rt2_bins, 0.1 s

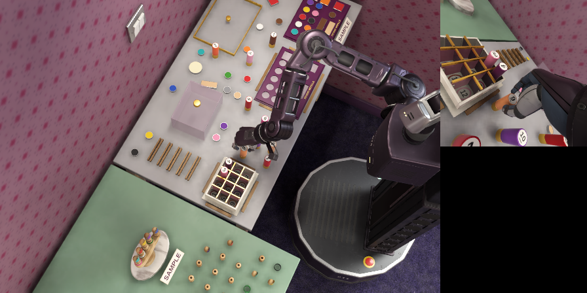R 508 33 71, 0 0 -100, 100 9 0, 16, tips 13 19 104, 13 60 105, 6 37 62, -9 34 55, -18 33 50. Base. Camera 474 688 1801, 6 -35 -94, -98 -21 2

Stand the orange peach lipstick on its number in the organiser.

0 128 128 128 128 128 128 219 128 129 128 128 127 128 128 128 128 128 128 128 128 128 128 128 128 128
